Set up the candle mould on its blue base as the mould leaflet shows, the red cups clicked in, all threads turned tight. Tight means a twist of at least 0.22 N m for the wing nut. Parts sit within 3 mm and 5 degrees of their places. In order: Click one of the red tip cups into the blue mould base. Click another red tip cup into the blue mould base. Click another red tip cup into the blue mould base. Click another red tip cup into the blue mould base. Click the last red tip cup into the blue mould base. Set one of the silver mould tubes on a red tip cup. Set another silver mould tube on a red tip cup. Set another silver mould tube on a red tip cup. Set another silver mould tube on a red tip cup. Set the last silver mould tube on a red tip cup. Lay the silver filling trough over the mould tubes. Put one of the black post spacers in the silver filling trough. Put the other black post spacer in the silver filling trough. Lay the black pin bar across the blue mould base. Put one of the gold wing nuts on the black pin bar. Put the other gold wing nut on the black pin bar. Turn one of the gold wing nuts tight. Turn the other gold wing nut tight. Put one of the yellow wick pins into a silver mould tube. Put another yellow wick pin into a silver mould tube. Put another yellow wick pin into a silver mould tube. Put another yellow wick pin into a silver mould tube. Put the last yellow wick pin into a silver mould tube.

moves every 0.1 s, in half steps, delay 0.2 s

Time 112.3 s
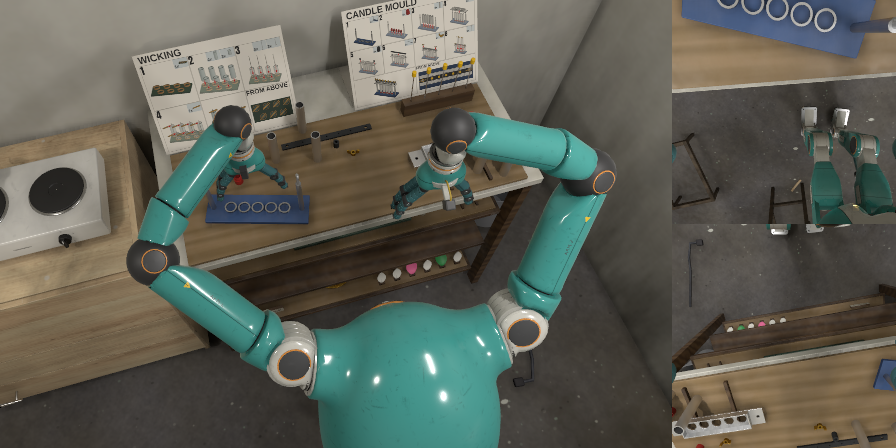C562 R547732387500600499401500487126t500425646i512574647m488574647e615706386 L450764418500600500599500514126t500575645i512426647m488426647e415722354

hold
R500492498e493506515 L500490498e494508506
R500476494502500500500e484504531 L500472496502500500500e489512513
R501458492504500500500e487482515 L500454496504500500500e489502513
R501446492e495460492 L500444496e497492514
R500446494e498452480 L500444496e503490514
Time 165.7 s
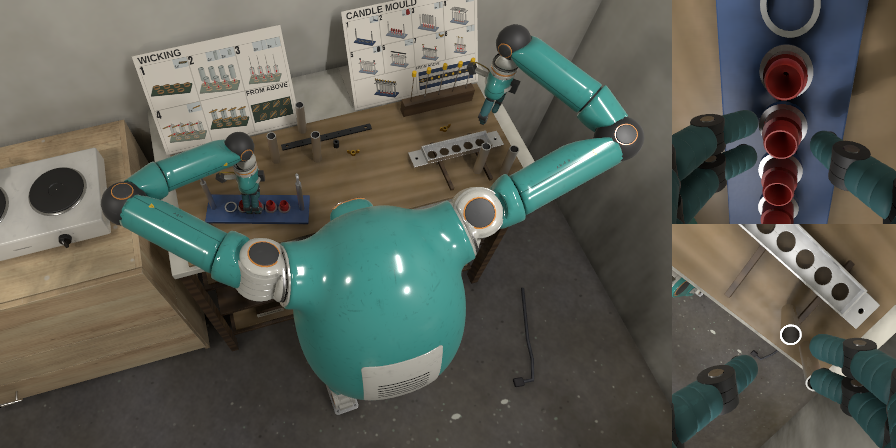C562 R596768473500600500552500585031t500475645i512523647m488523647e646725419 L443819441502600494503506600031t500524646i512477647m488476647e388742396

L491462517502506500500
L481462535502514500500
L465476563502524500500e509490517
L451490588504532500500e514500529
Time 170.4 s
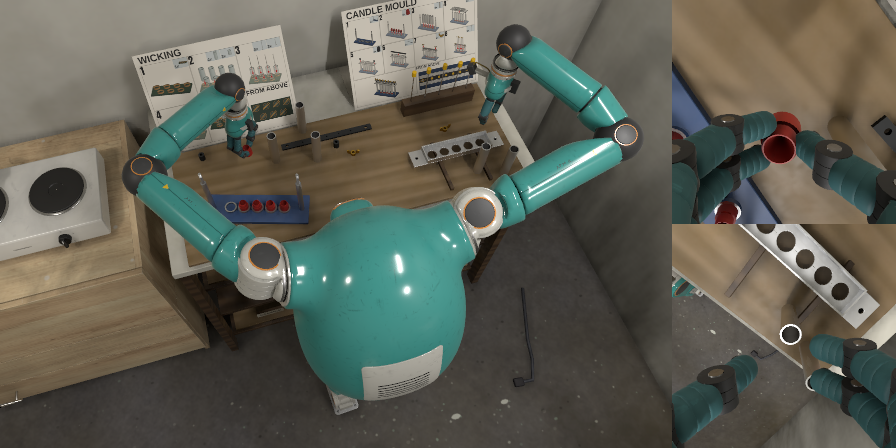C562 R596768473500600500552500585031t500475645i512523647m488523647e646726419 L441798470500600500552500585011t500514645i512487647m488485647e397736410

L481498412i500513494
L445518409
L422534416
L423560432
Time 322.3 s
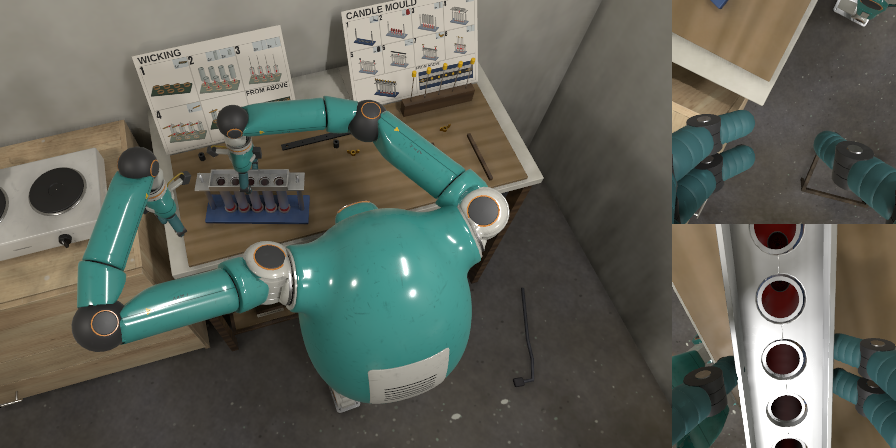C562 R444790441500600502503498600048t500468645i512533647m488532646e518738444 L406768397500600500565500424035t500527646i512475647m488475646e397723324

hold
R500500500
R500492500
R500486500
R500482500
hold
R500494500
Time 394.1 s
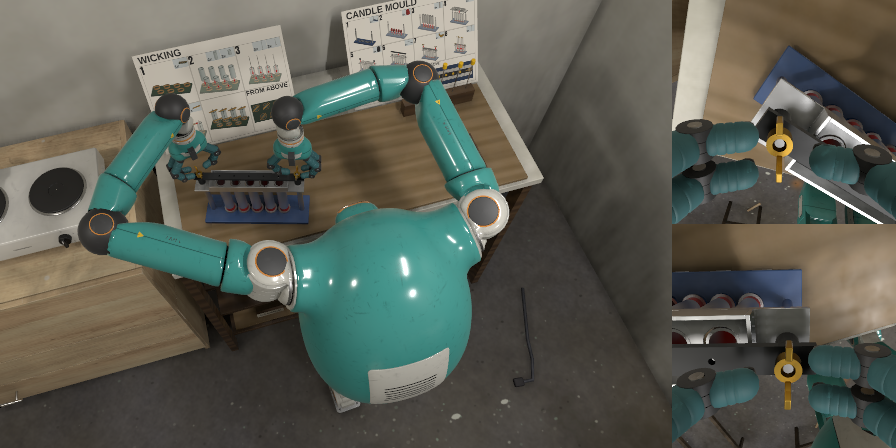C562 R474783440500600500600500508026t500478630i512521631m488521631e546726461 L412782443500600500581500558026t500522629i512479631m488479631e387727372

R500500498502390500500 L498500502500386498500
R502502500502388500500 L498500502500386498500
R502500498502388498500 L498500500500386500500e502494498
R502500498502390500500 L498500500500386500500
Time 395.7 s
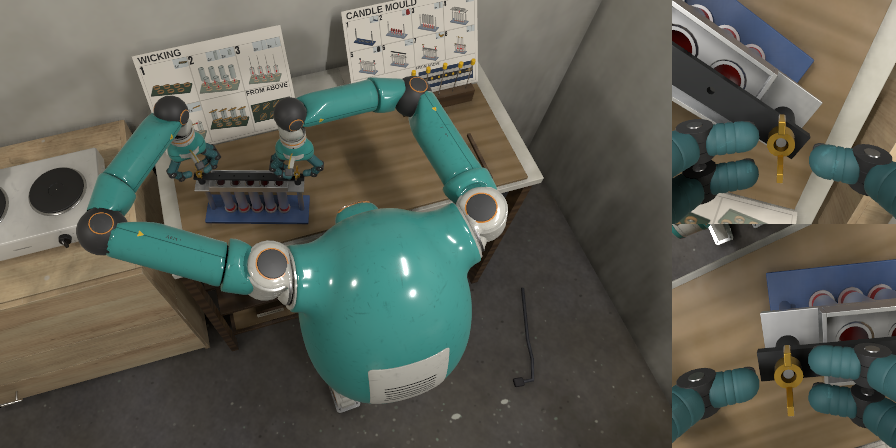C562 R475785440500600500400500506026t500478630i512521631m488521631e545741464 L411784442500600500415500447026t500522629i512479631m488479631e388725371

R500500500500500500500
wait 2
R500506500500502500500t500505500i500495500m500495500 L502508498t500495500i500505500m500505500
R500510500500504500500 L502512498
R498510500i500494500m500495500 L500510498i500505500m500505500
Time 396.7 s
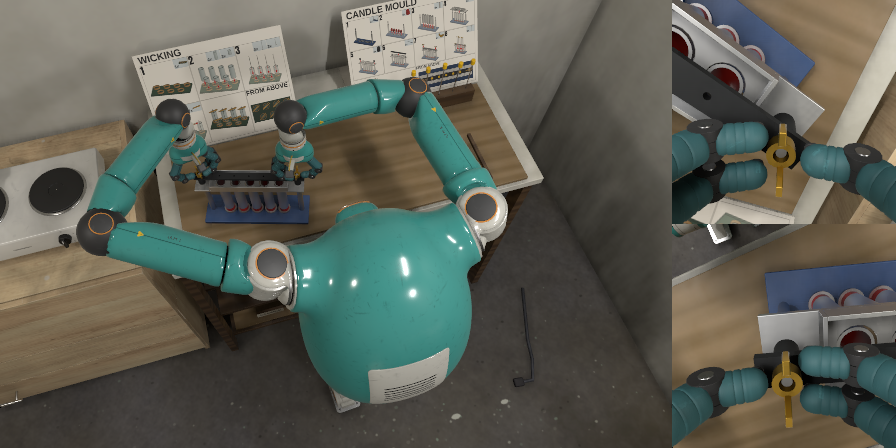C562 R475787440500600500400500508015t500483630i512515631m488515631e545742464 L412786442500600500415500447016t500517629i512484631m488484631e388726371

R500500498498600500500t500504500i500494500m500499500 L500500502500604500500t500496500i500501500m500505500
R500500500498608500500i500497499m500499499 L498500502500612500500t500496500i500500499m500505500e498498500
R500500498498610500500t500501498i500498498m500497498 L500500502500614502500t500501500m500505500
R500502498500610500500t500504496i500496496m500493496 L500502502500614502500t500500499i500502499m500500499
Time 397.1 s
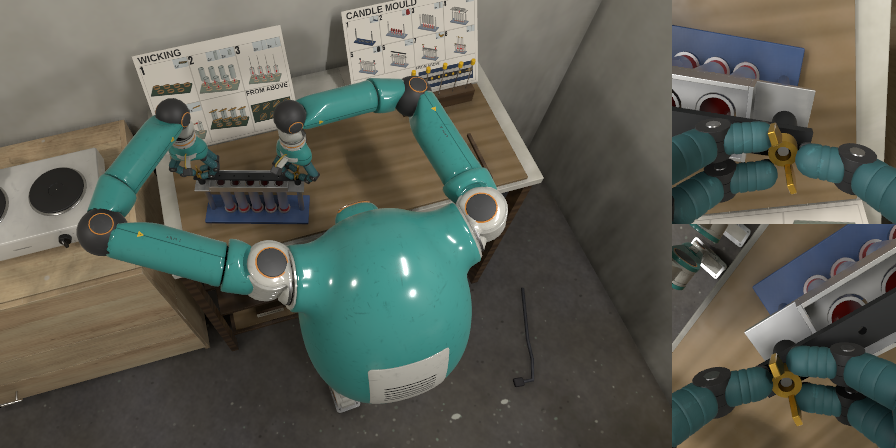C562 R475787440500600500426500567008t500486630i512509632m488513632e545739464 L412786442500600500401500513008t500514630i512487631m488491631e388726371

R500502500498610500500t500507494i500493495m500490495 L500504500500614500500t500497498i500507497m500502498
R498500498498610500500m500490495 L500500500500614500500t500493496i500509496m500503497
R498500498498610500500t500507496i500493497m500491496 L500500500500614502500t500492495i500510495m500506496e500498502
R500498500500612500500 L500500502500614502500t500493496i500509496
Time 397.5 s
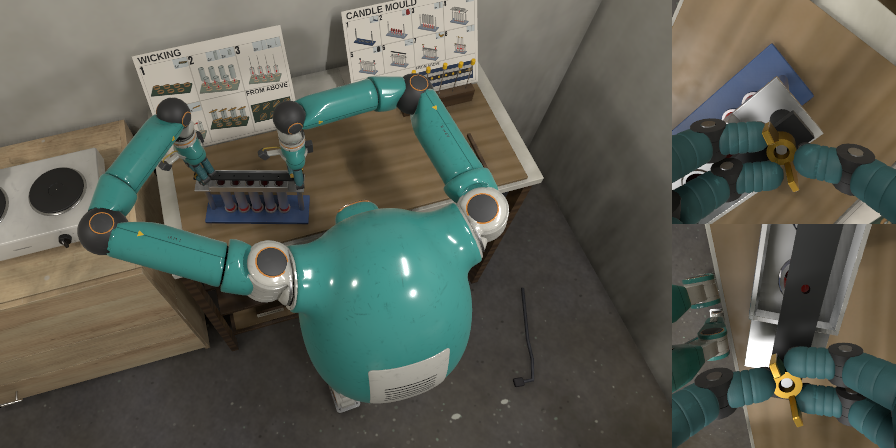C562 R475787440500600500489500599006t500487629i512508630m488512631e545737463 L412786442500600500436500577008t500514629i512485631m488492630e387727372

R500498498500610500500 L500500500500614500500m500506498
R498498498498610500500t500508496m500491496 L500500500500614500500
R498498498498610502500e504478498 L500500500500614500500t500493496i500509496
R498500498500610502500 L500500502502614500500e498500500
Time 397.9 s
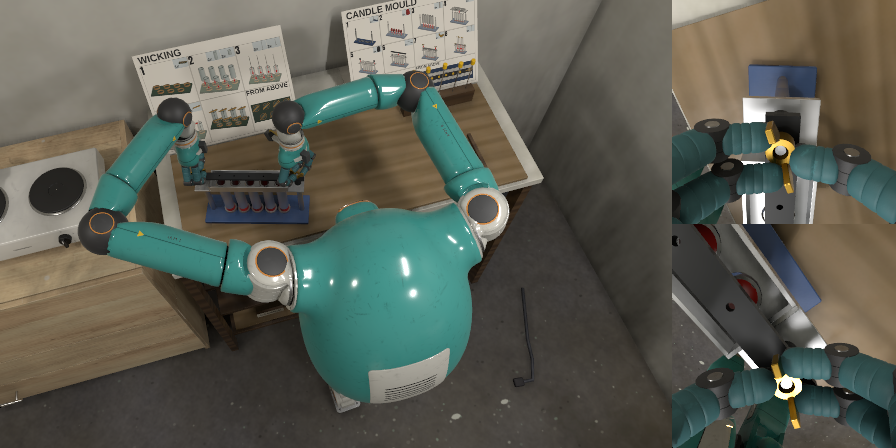C562 R475787440500600500566500575004t500488628i512506630m488512630e545735463 L412786442500600499516501599005t500512628i512487631m488493629e387727372

R498500498498606500500 L500500502502610500500
R498498498498590500500 L500500502500594500500
R498498498500570500500 L500500502500572500500
R498500498500538500500 L502500504500540500500
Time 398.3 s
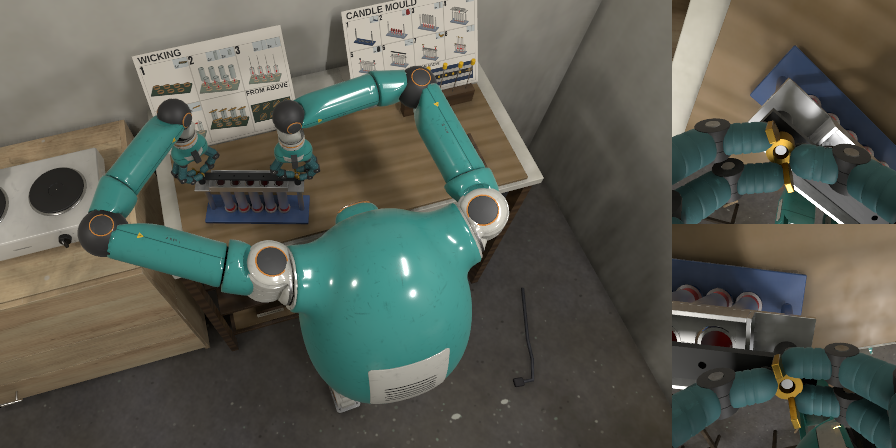C562 R475787440500600500600500504004t500488629i512507630m488512631e546731462 L412786442500600500584500554005t500512628i512487631m488494629e387728371

R496500498500512500500 L502500504
hold
L502500504502500500500
hold
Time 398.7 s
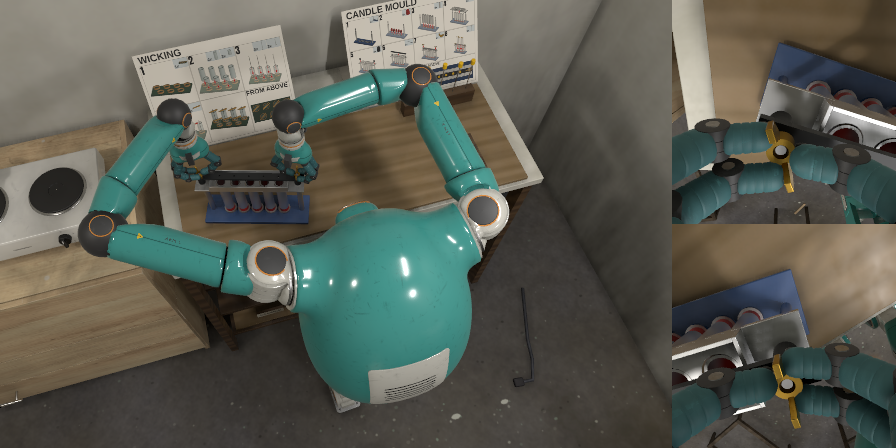C562 R475787441500600500596500471004t500488629i512507630m488512631e546729462 L412786442500600499597500523004t500512628i512487631m488494629e387729372

Rt500506497i500495498m500493497 Lt500494497i500507497m500504498
Rt500502499i500498499m500497499 Lt500498499i500503499m500502499
R496498498t500499500i500501500m500501500 Lt500501500i500499500m500499500
Rt500498500i500502500m500502500 Lt500503500i500498500m500498500
Rt500497500i500503500m500503500 Lt500504500i500497500m500496500
R498500498t500496499i500504499m500504499 Lt500505500i500496499m500495500
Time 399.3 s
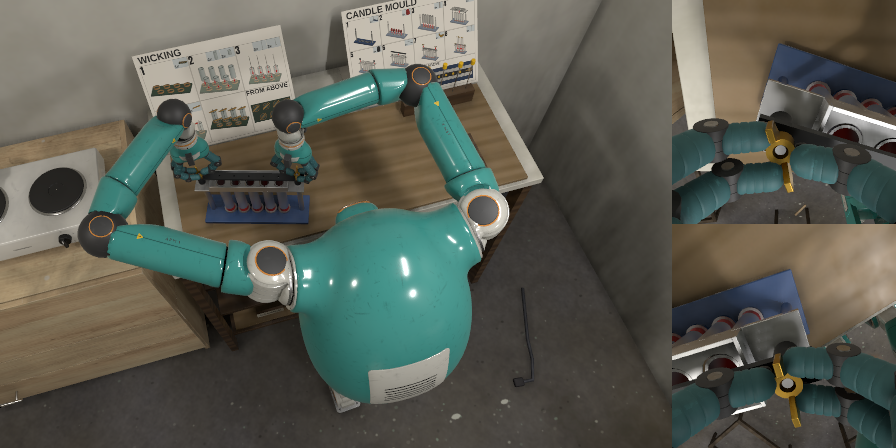C562 R475787441500600500596500471007t500487629i512508631m488513631e546729462 L412786442500600500597500523006t500512629i512486632m488493629e387729371

Rt500491500i500513499m500509499 Lt500508500i500491499m500486501
Rt500493500i500515499m500507499 Lm500484502
Rm500504500 Lt500505501i500497500m500485502
Ri500504500 Lt500502501i500501500m500495501
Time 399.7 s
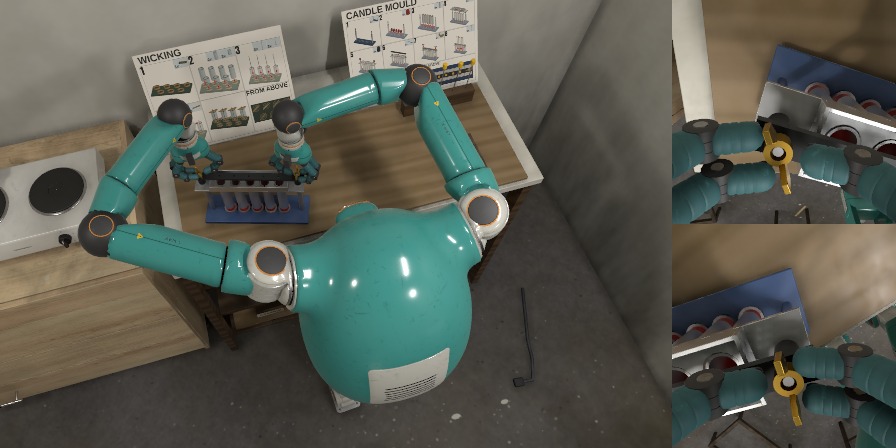C562 R474787440500600500596500471019t500481629i512516630m488519630e546729462 L413786442500600500597500523019t500519629i512480631m488485629e387729372

R500498500500496500500i500499501 L500498500500494500500m500501500
R500488498500474500500 L498486500500472500500
R502476498500446500500 L498476502500444500500
R502474498500418500500i500499500 L498474502500416500500e502486502
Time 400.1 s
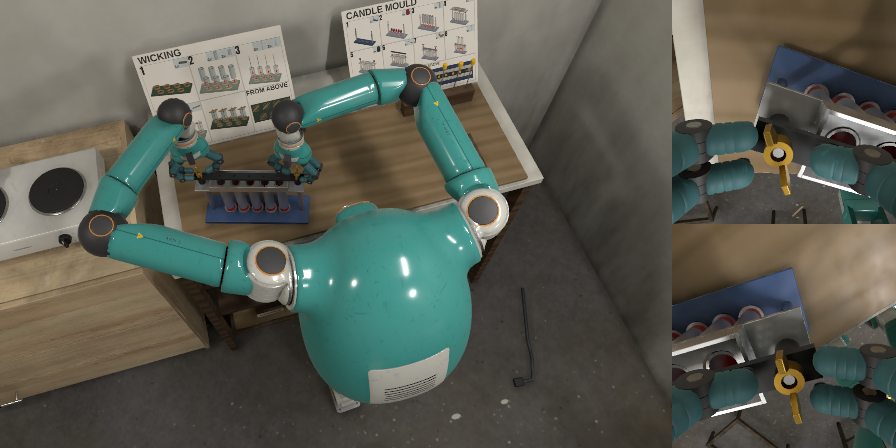C562 R474786440500600500598500479027t500478629i512522630m488521630e546729462 L412785442500600500595500531027t500522630i512479631m488478631e387728372

R500478498500400500500 L500478502500398498500m500501500e504486500
R500488498502392500500 L500486502500388498500e504490500
R500496498502390500500 L498496502500386500500
R502500498502388500500 L498500500500386500500
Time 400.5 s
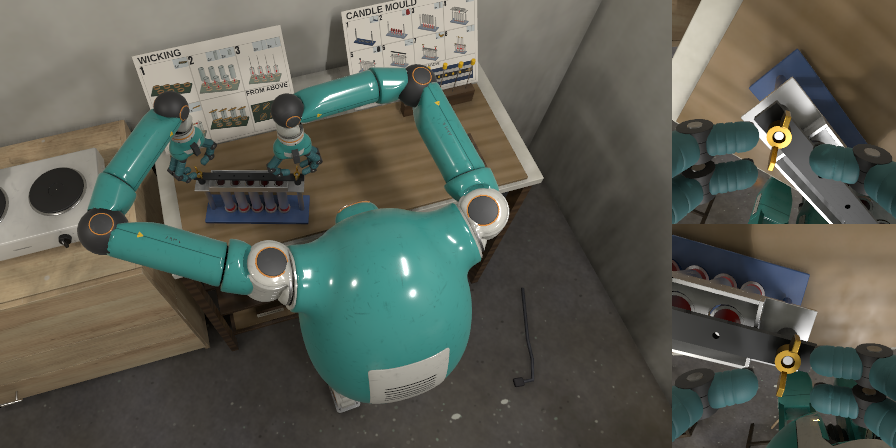C562 R474781440500600500593500538027t500478629i512522631m488521630e546729462 L412780443500600500560500580026t500522630i512479631m488479631e388726372

R502500500502388500500 L498500500500386500500
R502502500500390500500 L498500500500386498500
R502500500500390500500 L498500500500386498500
R502500500502388500500 L498500500500386500500e502494496
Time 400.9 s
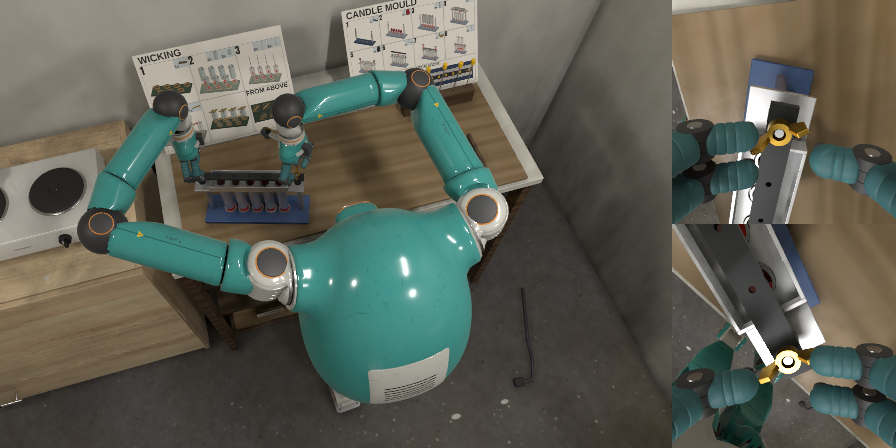C562 R475781439500600500525500597027t500478629i512522630m488521630e545734463 L412780443500600500468500595026t500522630i512479631m488479631e388726372

R502500500502388500500 L498500498500386500500
R502500500502390500500e500502500 L500500498500386498500
R502502500502390500500e504484498 L500502498500384498500
R502506502502388500500 L500506498500384500500
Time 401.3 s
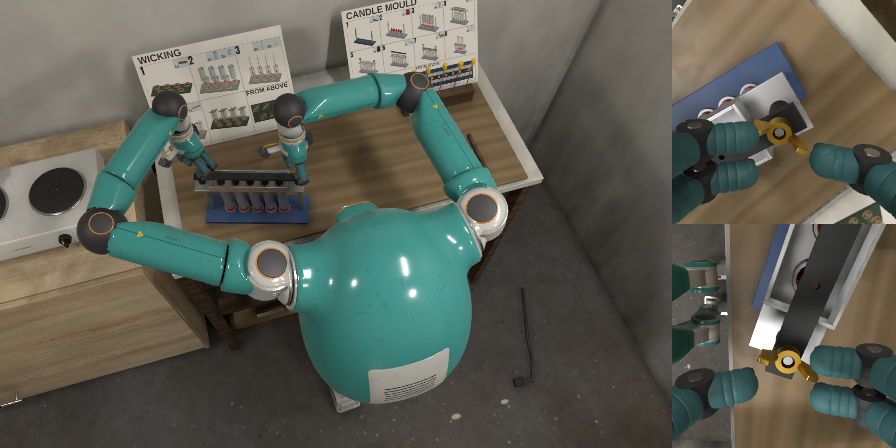C562 R475781440500600500445500583027t500478629i512522630m488521630e545736463 L411780442500600500408500538026t500522630i512479631m488479631e388725371

R502512502500392500500 L500512498500390500500
R500518502500408500500 L500518500500406498500e500500498
R500520502502430500500 L500520500500428498500e500498498
R500512500502462500500 L500514498500460500500e500498498
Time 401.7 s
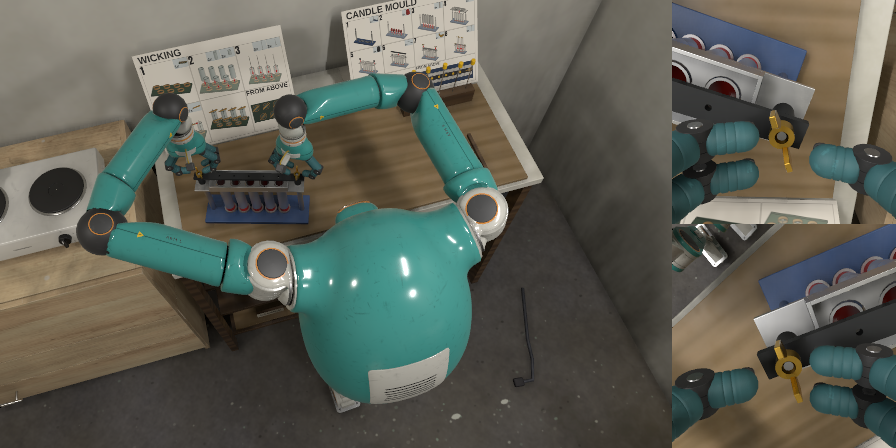C562 R476783440500600499404500528027t500478629i512522630m488521630e545737463 L411782442500600500406500467026t500522630i512479631m488479631e388725371

R500504500
R500500500500498500500 L500500500
R500502500
Rt500504500i500496500m500496500 Lt500496500i500504500m500504500
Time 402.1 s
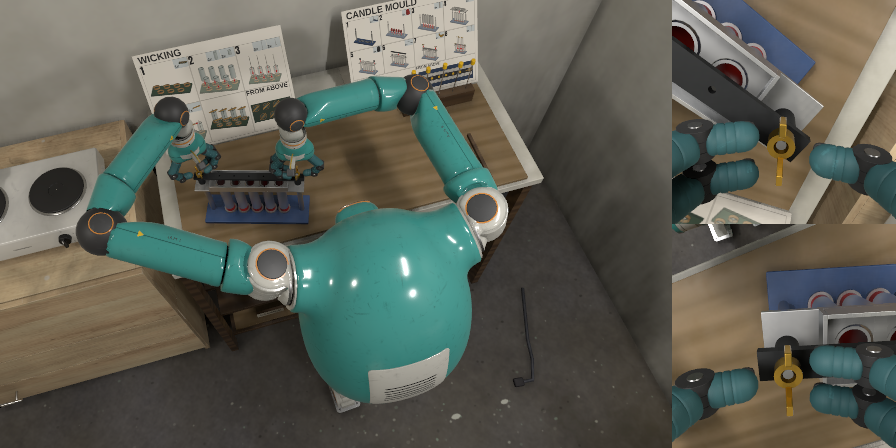C562 R476785440499600500400499504027t500478629i512522630m488521630e545739464 L411784442500600500417500445026t500522630i512479631m488479631e388725370

R500506500500502500500t500505500i500495500m500495500 L500506500t500495500i500505500m500505500
R500512500i500495500m500495500 L502512498i500505500m500505500
R498510502500502500500t500503500i500495500m500495500 Lt500497500i500505500m500505500
R498504500500506500500t500502500i500495500m500495500 L500504500500504500500t500497500i500505500m500505500
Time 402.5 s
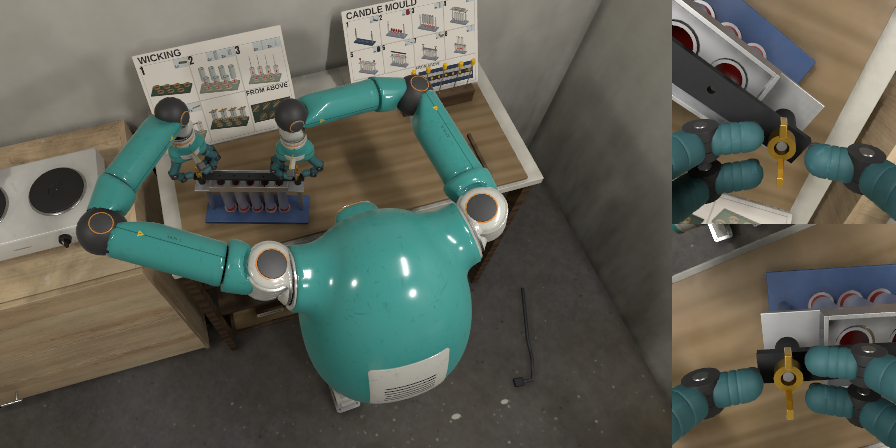C562 R476786440499600500400499504020t500481629i512518631m488518630e545739464 L411785442500600500417500445019t500519630i512482631m488482631e388725371

R500500500500528500500t500502500i500495500m500495500 L500500502500526500500i500505500m500505500
R500500498500554500500t500503500i500495500m500495500 L500500502500554500500t500497500i500505500m500505500
R500498498498580500500t500504500i500495500m500495500 L500500502500584500500t500496500i500505500m500505500
R500500498498600500500t500504500i500495500m500500499 L498500502500604500500t500496500i500501500m500505500
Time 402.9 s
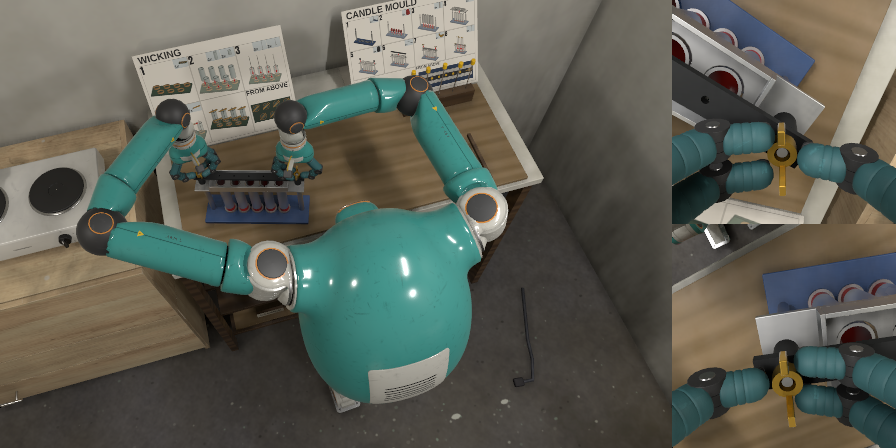C562 R475787440500600500402500519012t500484629i512513631m488513631e545740464 L412786442500600500410500457011t500516630i512488631m488488631e388725371

R500500498498608500500t500504500i500495500m500500499 L498502500500612502500t500501499i500501499m500505500
R500500498498610500500t500501499i500499499m500497498 L500502500500614502500t500500499i500502499m500501500e500498502
R500502500498612500500t500503497i500497497m500492497 L500502500500616502500t500497497i500506497m500502498
R498502500498612500500t500506495i500495496m500489495 L500500502500614500500t500492496i500508496m500503497
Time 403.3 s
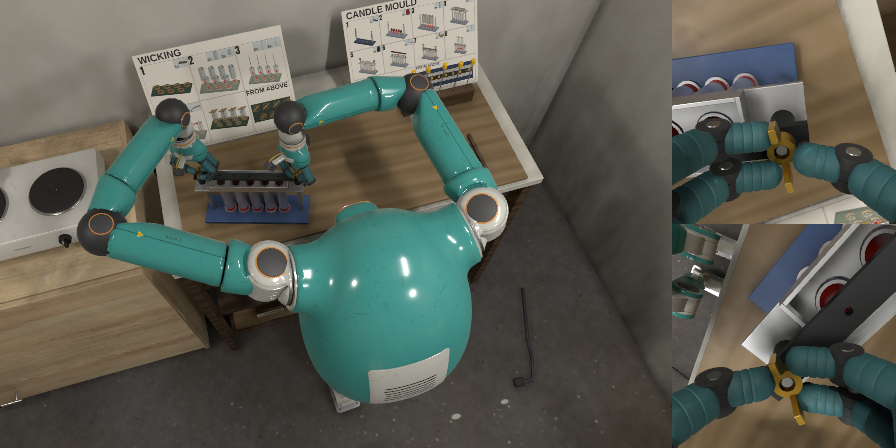C562 R475787440500600500440500580008t500487630i512509631m488515631e545738463 L412786442500600500405500532007t500514630i512487631m488492631e388726371

R498502500498612500500t500507495i500493496 L500502502500614500500t500491495i500510495m500506496
R498500500498610500500t500507496m500491496 L500502502500614502500
R500498500498610500500e502478500 L500502500500614502500i500510495e500500500
R500498500498612500500 L500502500500616500500
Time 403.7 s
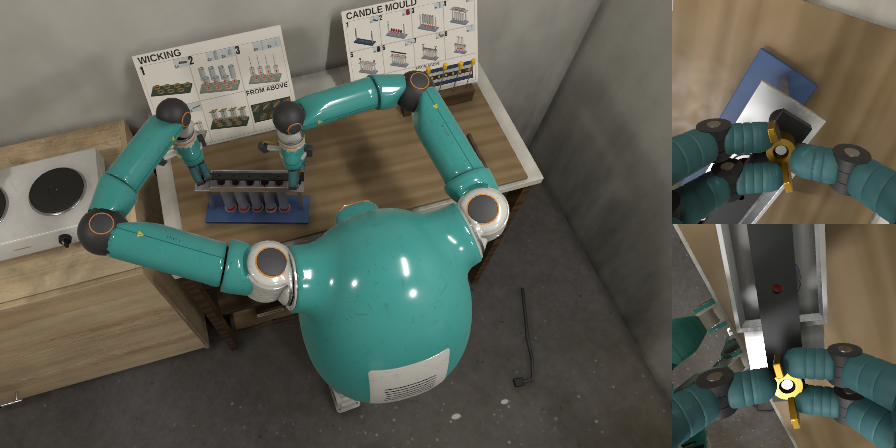C562 R475787440500600500519500598005t500488628i512507629m488512630e545735463 L412786442500600500462500592005t500512628i512487631m488493629e388727372

R498500498500612500500t500507496m500491496 L500500500500616500500
R498498500500610500500 L500500502500614500500m500505498
R498498500498610502500 L500502502500614500500
R498498500498608502500 L500502502500612500500e498498500
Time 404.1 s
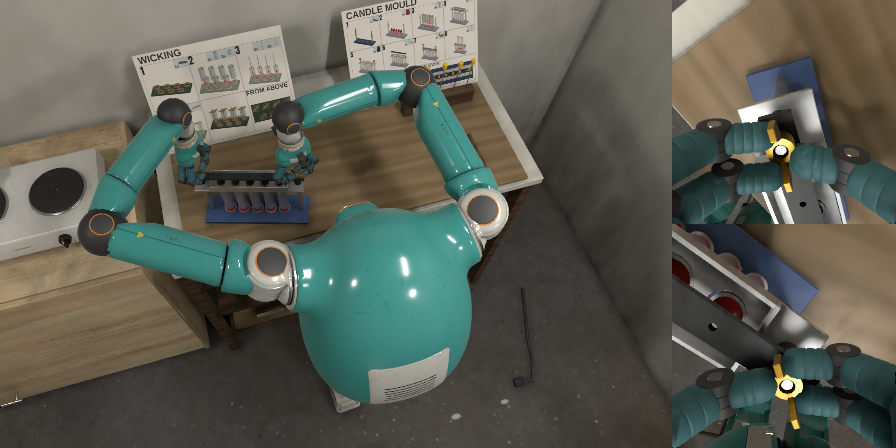C562 R474787440500600500585500552004t500488628i512507629m488511630e546731462 L412786442500600500545500589004t500512628i512487631m488493629e387728372

R498498498498592500500 L500502502502594500500
R498500498498568500500 L500500502502572500500
R498500498500538500500 L500500504500540500500
L502502504500514500500
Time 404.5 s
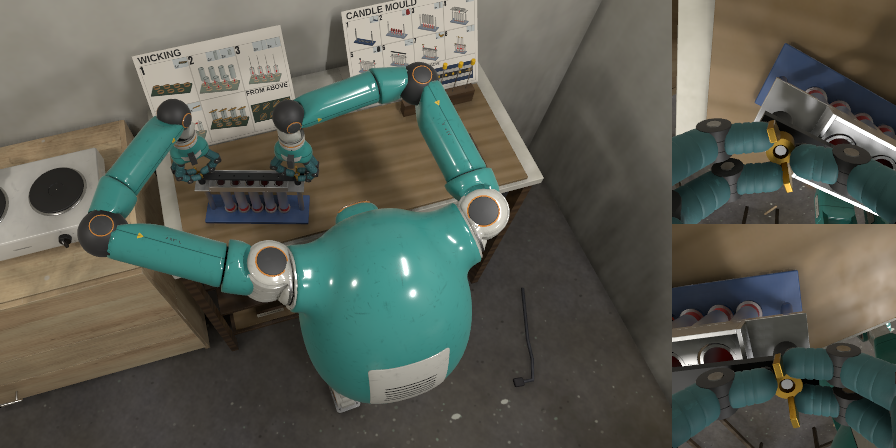C562 R475787440500600500597500477005t500488628i512507629m488511631e546727461 L412786442500600500596500529004t500512629i512487631m488493629e387728371

R496498498500502500500
hold
Rt500506497i500496498m500493497 Lt500494497i500508496m500504499
Rt500502499i500499499m500497499 Lt500498499i500503499m500501500
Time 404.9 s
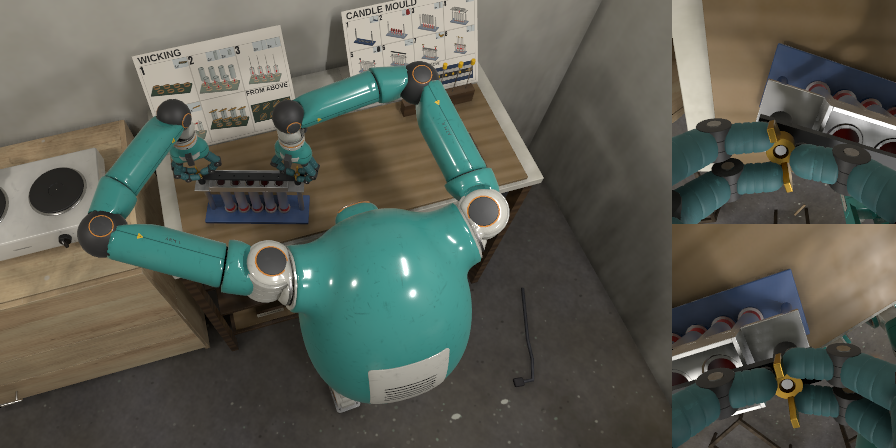C562 R475787440500600500596500471005t500488628i512507630m488511631e546726461 L412786442500600500597500523004t500512629i512487631m488493629e387728371

Rt500499500i500501500m500501500 Lt500501500i500499500m500499500
Rt500498500i500502500m500502500 Lt500502500i500498500m500498500
R498500498t500496500i500503500m500503500 Lt500504500i500497500m500496500
Rt500496500i500504500m500504500 L500500504t500505500i500496500m500495500
Rt500491500i500512499m500509499 L500500504t500508500i500491499m500486501
Rt500494500i500513500m500507499 Lt500507501i500493499m500484502
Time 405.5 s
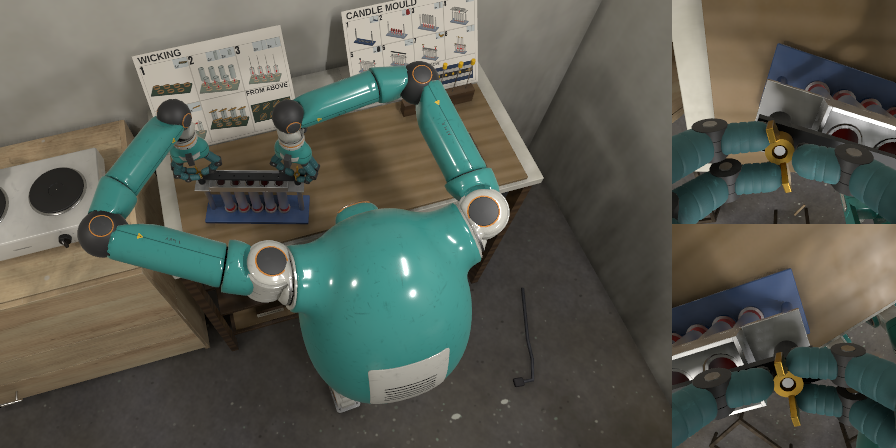C562 R475787440500600500596500471009t500485629i512510630m488514631e546726461 L413786442500600500597500523008t500514629i512485632m488492629e387728371

Rm500504499 Li500496499m500485501
Ri500503501m500501500 Lm500495501
Li500501500m500501500
hold
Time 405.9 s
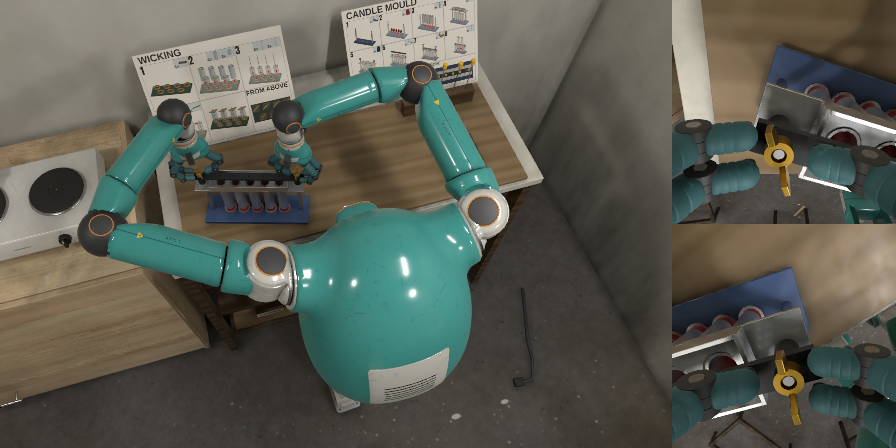C562 R474787440500600500596500471026t500478629i512522630m488521630e546726461 L412786442500600500597500523027t500521629i512478631m488477630e387728372

R500498500500496500500t500500501 L500498500500496500500m500503500
R500488500500474500500 L500488502500472500500
R500476498500446500500 L498476502500444500500
R500474498500418500500 L498474502500418500500
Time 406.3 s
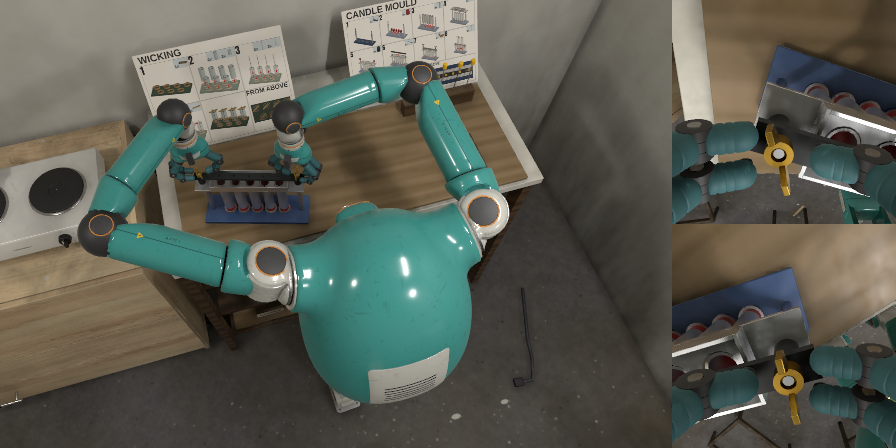C562 R474787440500600500596500472026t500478629i512521631m488521630e546726461 L413786442500600500597500524027t500522630i512479631m488478630e387728372

R500478498502400500500 L500478502500398500500e502490500
R500488498502392500500 L500488502500390500500e504490500
R502496498502390500500 L498496500500388500500e502492500
R502502498500390500500 L498500500500386498500
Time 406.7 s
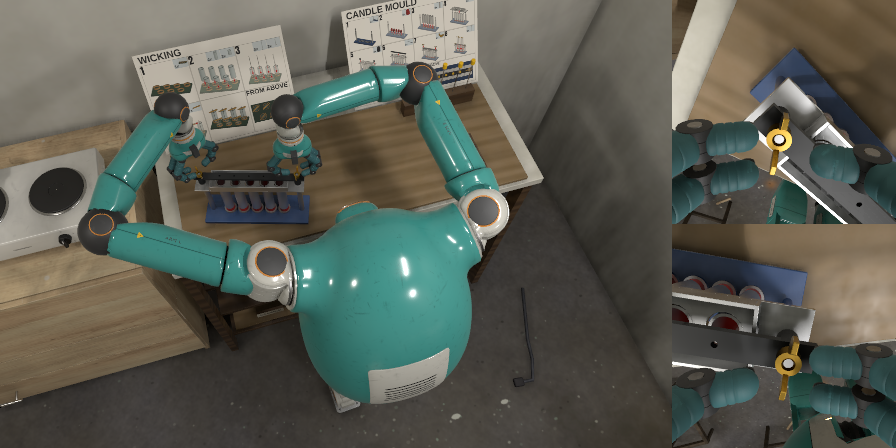C562 R474782440500600500596500528026t500478630i512521631m488521630e546727461 L412781443500600500568500573026t500522630i512479631m488479631e388727372

R502500500502390500500 L496498500500386498500
R502500500502390500500 L496500500500386498500
R502500498502390500500 L498500500500386500500
R502500500502390500500 L500500500500388500500e504494498
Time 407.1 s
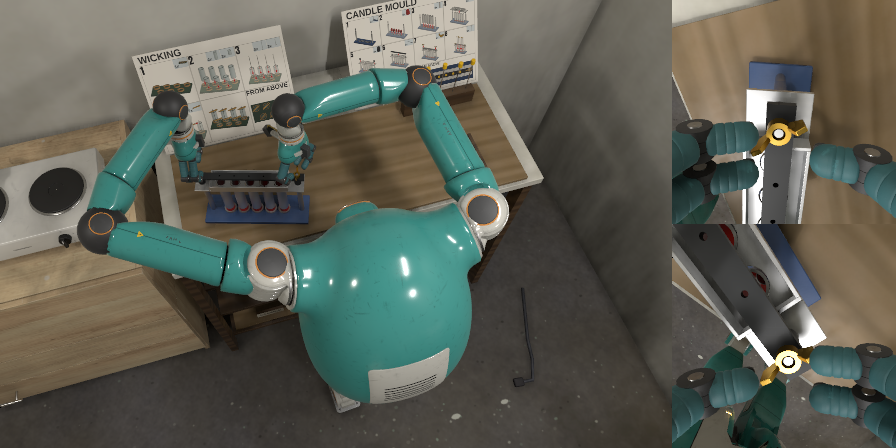C562 R475781440500600500545500589026t500478630i512521631m488521631e546731462 L412780443500600500490500600026t500522630i512479631m488479631e388726372

R502500500502390498500 L500500500500388500500
R502500500502390498500 L498500498500386498500
R500500502500390500500 L498500498500386498500
R502508502500390500500 L500508498500388498500e502494498
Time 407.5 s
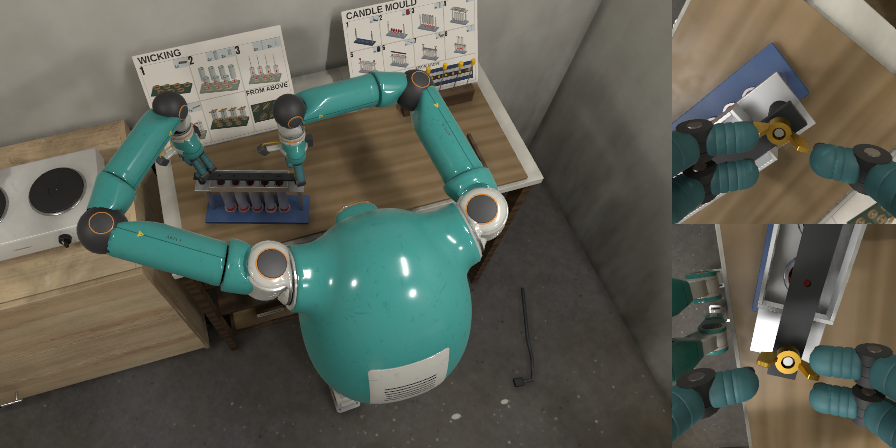C562 R475781439500600500465500594026t500478630i512521631m488521631e545735463 L411780443500600500419500559026t500522630i512479631m488479631e388725372

R502512502502392500500 L500514498500392500500e502494498
R500516502502408500500 L500516498500408500500e500498498
R500522500500432500500 L500520498500428498500
R500512500500462500500 L500512500500460498500
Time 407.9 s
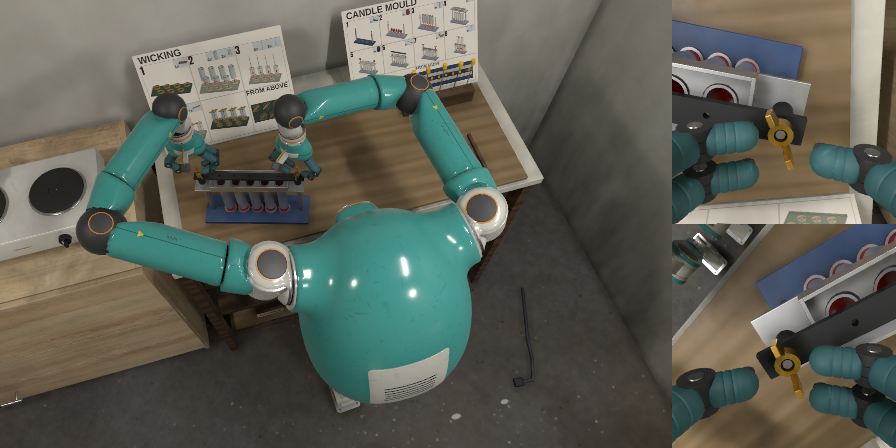C562 R475783440500600500404500530026t500478630i512521631m488521631e545740464 L411782442500600500404500471026t500522630i512479631m488479631e388724371

L500506500500486500500
hold
hold
R500508502500502500500t500504500i500496500m500496500 L500506498t500496500i500504500m500504500
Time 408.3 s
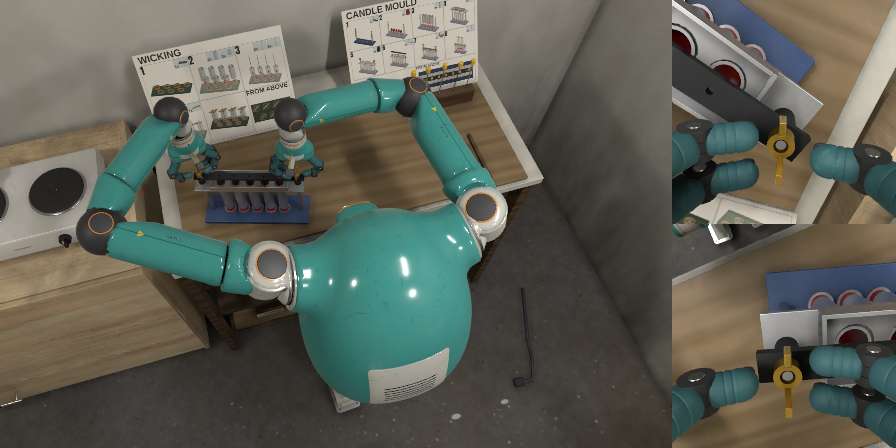C562 R475785440500600500400500506026t500478630i512521631m488521631e545741464 L411784442500600500415500447026t500522630i512479631m488479631e388725371

R500512502500504500500t500505500i500495500m500495500 L502512498i500505500m500505500
R500510500500504500500i500495500m500495500 L500510500t500496500i500505500m500505500
R500504500500506500500t500503500i500495500m500495500 L500504500500506500500t500497500i500505500m500505500
R500500500500526500500t500503500i500495500m500495500 L500500500500528500500t500497500i500505500m500505500
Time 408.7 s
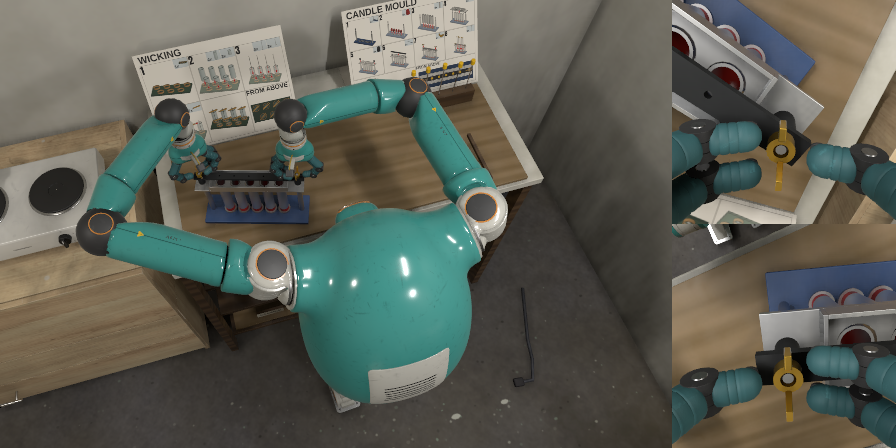C562 R475787440500600500400500507021t500481630i512519631m488519631e545742464 L412785442500600500415500447021t500520630i512481631m488482631e388725370

R498500500500554500500i500495500m500495500 L500500500500556500500t500497500i500505500m500505500
R498500498500580500500t500503500i500495500m500495500 L500500502500582500500t500496500i500505500m500505500
R498500498498600500500t500504500i500495500m500499500 L500500502500602502500t500496500i500505500m500505500
R500500498498608500500t500504500i500495500 L500500502500612502500t500496499i500501499m500505500e500500504
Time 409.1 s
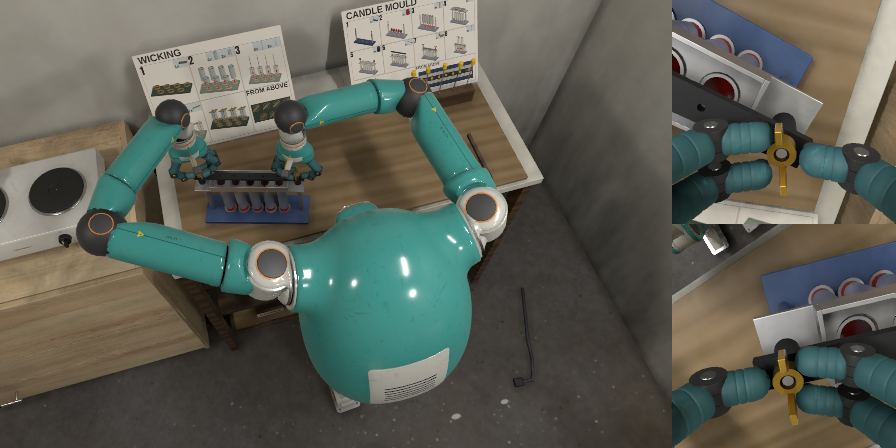C562 R475787440500600500404500528012t500484630i512513631m488513631e545742464 L412786442500600500406500467012t500517630i512487631m488487631e388726370

R500500498498610500500t500499499i500495500m500500499 L500502502500614502500t500501499m500505500
R498500498500610500500t500501498i500499499m500497498 L500502502500612500500t500500499i500502499m500500499
R498502500498610500500t500505496i500496497m500493496 L500504502498612500500t500497498i500507497m500501499
R498502498498608500500t500509495i500495496m500490496 L498500502500614502500t500493497i500510496m500503498e500498502
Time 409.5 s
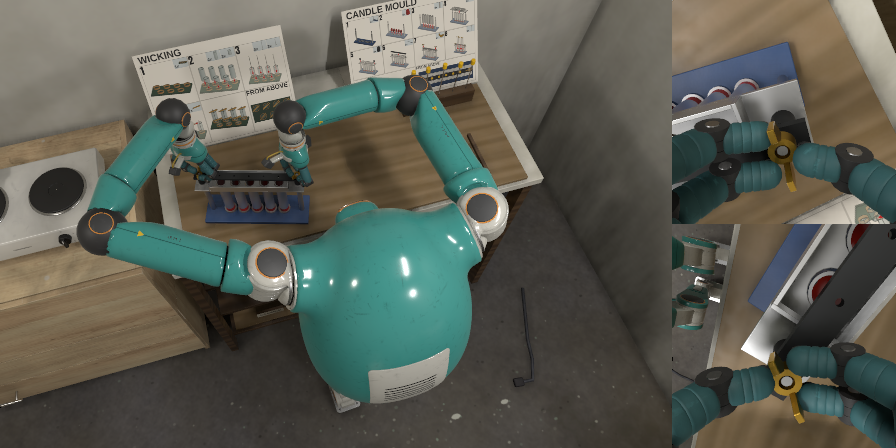C562 R475787440500600500451500587009t500486631i512509632m488515632e545739463 L412786442500600500411500545008t500514630i512486632m488492631e388726371

R498500498498608500500i500494496 L500500502500614502500t500491496i500511495m500506497
R498500500500610502500m500491496 L500500502500612500500t500493496
R498500500500610502500t500507496i500494497m500491496 L500502500500612500500t500493496i500510495m500506497
R498498500498610500500e502478500 L500502500500614500500i500511495
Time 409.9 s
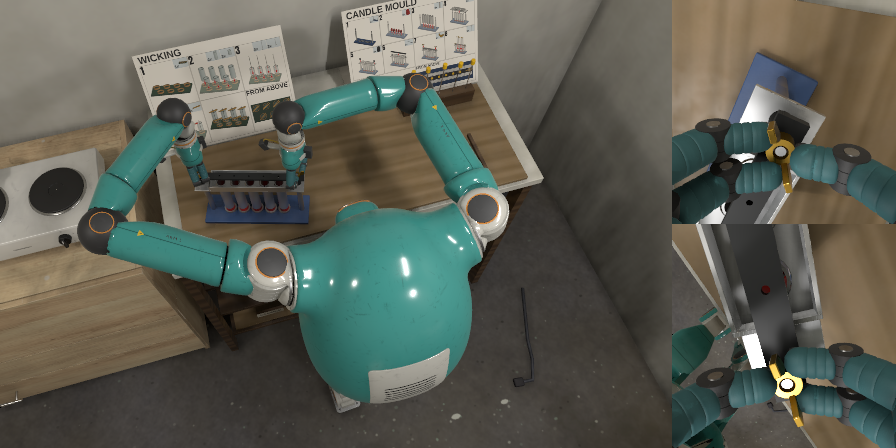C562 R475787440500600500530500595006t500488629i512508630m488513631e545737463 L412786442500600500474500597005t500512629i512487631m488493630e388726372

R498500500498610500500 L500502500500614500500e498498500
R500500500498610500500 L500502500500614500500
R500498500500606500500 L500500502502610500500
R498500500500590500500 L500502502500594500500
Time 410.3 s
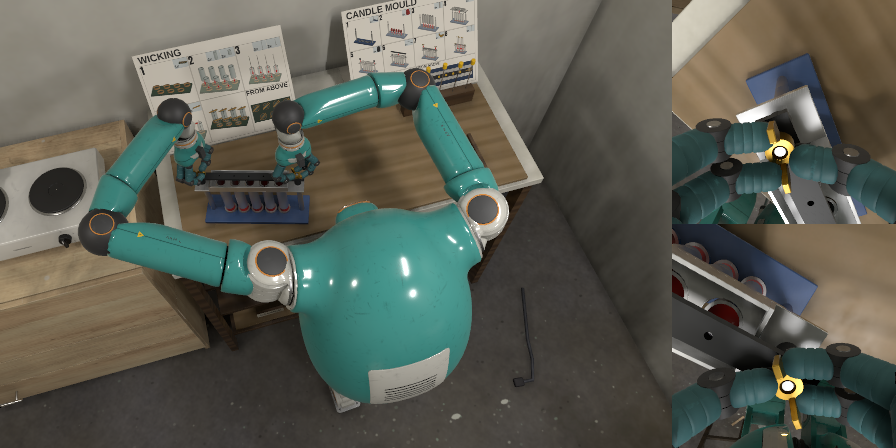C562 R474787440500600500591500542004t500488629i512507629m488512630e545733463 L412786442500600499555500583004t500512628i512487631m488493630e387728372

R498498498500568502500 L500502502500570502500
R498498498498538502500 L500502504500540500500
hold
R498498498500502500500
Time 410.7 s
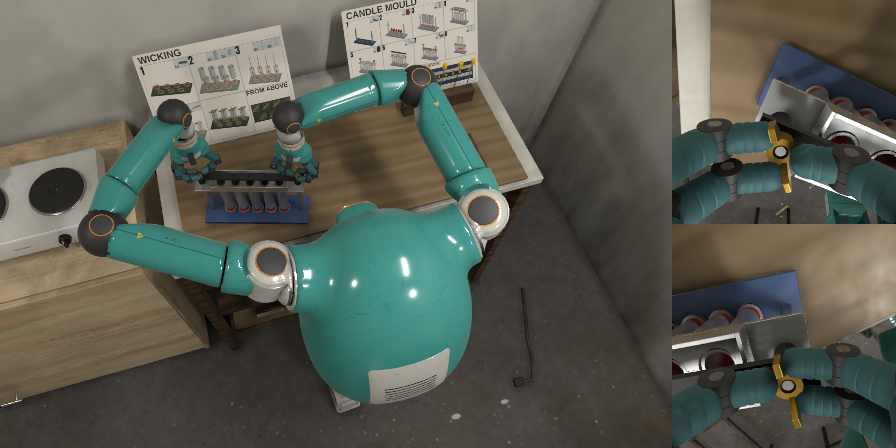C562 R475787441500600500597500477004t500488629i512507630m488512630e546730462 L412786442500600499596500529004t500512629i512488632m488493630e387728372

hold
hold
Rt500506497i500496498m500493497 L502502504t500495498i500508496m500505498
Rt500502499i500499499m500497499 Lt500498499i500503498m500502499
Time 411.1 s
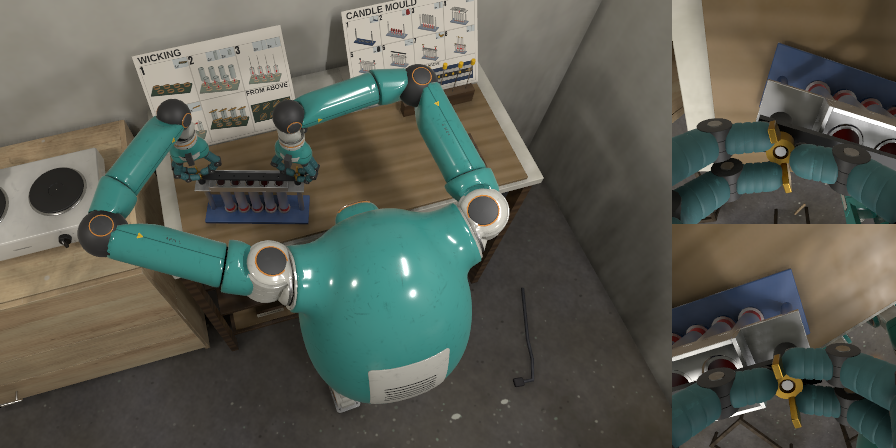C562 R475787441500600500596500471005t500488629i512507630m488512631e546729462 L412786442500600500597500523004t500512629i512488632m488493630e387728371

Rt500499500i500501500m500501500 Lt500501500i500499500m500499500
Rt500498500i500502500m500502500 Lt500502500i500498500m500498500
Rt500497500i500503500m500503500 Lt500504500i500497500m500496500
Rt500496500i500504500m500504500 L500500504t500505500i500496500m500495500
Rt500491500i500513500m500508500 Lt500508500i500491499m500486501
R498500500t500493500i500514500m500506500 Li500493499m500484502
Ri500511500 Lt500505501i500496499
